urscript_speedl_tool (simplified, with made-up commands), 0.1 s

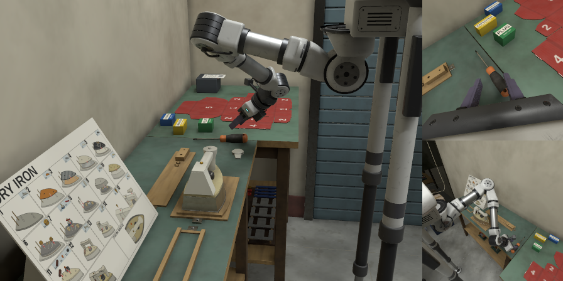R 77 519 1528, -58 71 41, 58 0 82, 48. Base. Camera 1399, -1 36 93, 100 3 0

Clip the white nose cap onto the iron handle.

speedl(in_tool([-0.045, -0.045, -0.018, -0.52, -0.67, 0.72]), a=5)
rq_move(145)
set_base([0.000, 0.000, 0.00])
